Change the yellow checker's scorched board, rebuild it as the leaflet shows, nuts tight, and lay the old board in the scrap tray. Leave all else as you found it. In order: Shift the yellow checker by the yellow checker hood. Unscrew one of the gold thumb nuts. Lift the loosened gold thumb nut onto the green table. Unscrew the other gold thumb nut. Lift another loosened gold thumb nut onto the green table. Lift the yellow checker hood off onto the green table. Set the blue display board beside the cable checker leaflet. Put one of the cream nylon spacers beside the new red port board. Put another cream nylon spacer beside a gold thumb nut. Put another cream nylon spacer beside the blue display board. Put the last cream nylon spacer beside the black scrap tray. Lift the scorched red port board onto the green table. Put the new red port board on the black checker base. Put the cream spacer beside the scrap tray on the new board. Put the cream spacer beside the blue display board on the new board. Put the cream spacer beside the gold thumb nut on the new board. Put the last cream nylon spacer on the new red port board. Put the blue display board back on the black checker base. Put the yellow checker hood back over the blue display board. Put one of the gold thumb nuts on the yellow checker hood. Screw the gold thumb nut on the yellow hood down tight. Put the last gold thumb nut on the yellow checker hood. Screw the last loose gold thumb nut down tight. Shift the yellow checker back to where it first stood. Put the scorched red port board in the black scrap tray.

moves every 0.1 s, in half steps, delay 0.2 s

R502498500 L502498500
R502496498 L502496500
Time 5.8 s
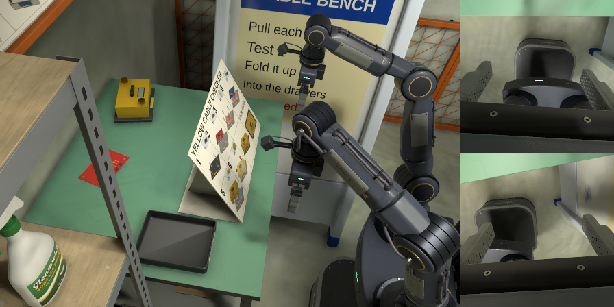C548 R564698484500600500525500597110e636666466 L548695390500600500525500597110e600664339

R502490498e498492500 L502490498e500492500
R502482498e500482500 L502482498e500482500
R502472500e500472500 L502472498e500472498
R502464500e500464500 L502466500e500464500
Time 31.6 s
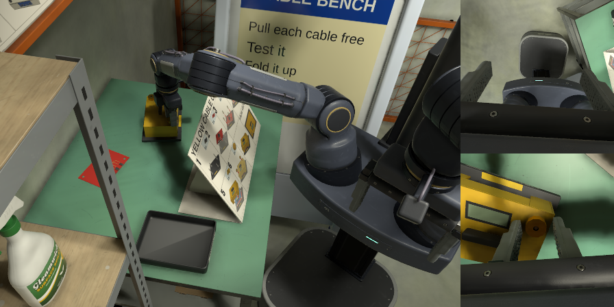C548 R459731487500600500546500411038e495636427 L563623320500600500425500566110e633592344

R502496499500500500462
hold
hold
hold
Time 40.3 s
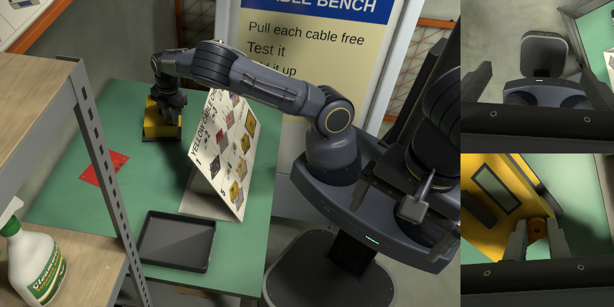C548 R459730487499600500595501468023e497631432 L564623320500600500425500566110e633592344

R504498498499384498500
R504498498497382499500e511480528
R504498498499382498500
R504498498499386498500
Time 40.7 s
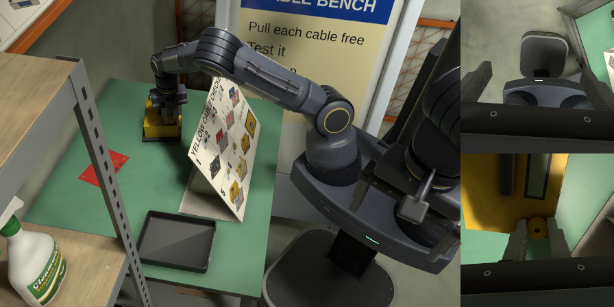C548 R459730487500600500581500558023e499626437 L564623320500600500425500566110e633592344

R504498498499382498500
R504498498499384498500
R504498500499386498500e510488526
R504498500499386498500
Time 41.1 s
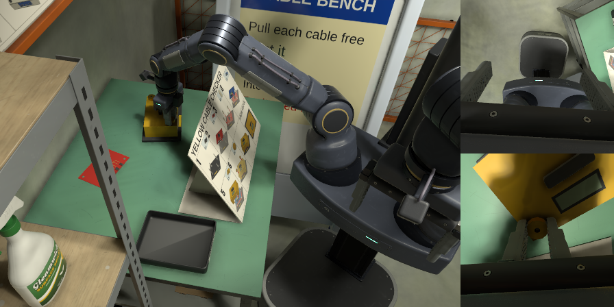C548 R459730487500600500521500598023e502622444 L564623320500600500425500566110e633592344

R504498500499386498500
R504498500500386500500
R504498500498386501500
R504498500497386499500e510494526
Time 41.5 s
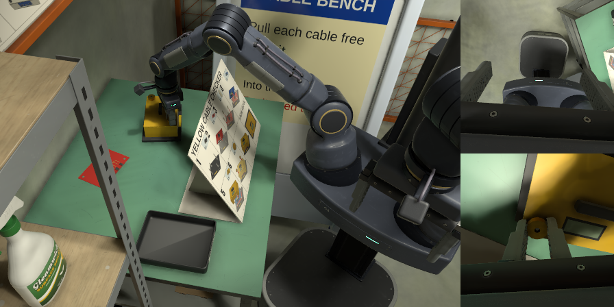C548 R459730487500600501441500581023e504620450 L564623320500600500425500566110e633592344

R504498500499386498500
R504498500500384500500
R504498500500384500500
R504498500500392500500
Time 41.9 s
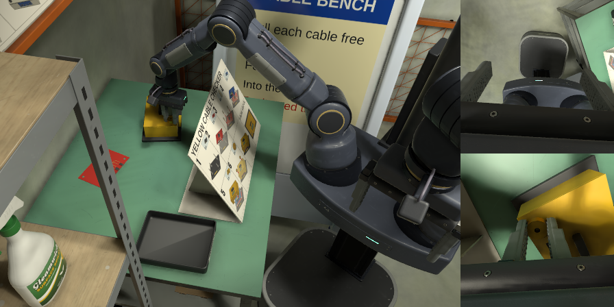C548 R459730487500600501400500500023e507618456 L564623320500600500425500566110e633592344

R504498500500432500500
R504498500500472500500
hold
hold
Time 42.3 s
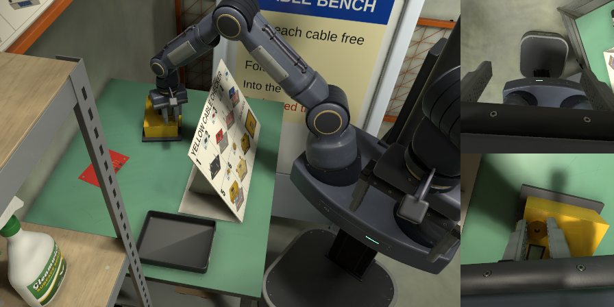C548 R459730487500600501408500460023e509617460 L563623320500600500425500566110e633592344

R504498500500502500510
R504498500500502500509
hold
hold
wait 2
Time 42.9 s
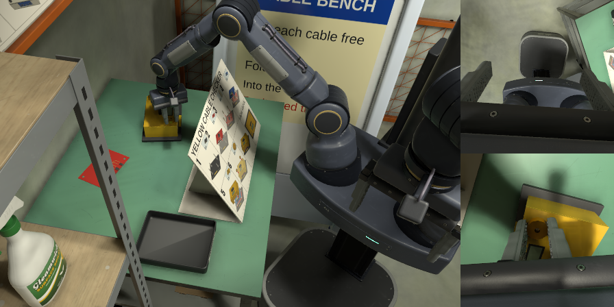C548 R459730487500600501408500460032e509617460 L564623320500600500425500566110e633592344

R500498500500508500500
R500498500500548500500
R503498501500590500500
R503498501500610500500e485508467
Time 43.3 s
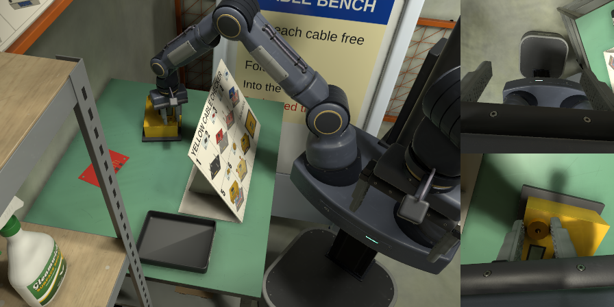C548 R459730487500600501404500473032e509617459 L564623320500600500425500566110e633592344

R504498500500614500500
R502498499500614500500
R502498499500616500500
R502498499500616500500
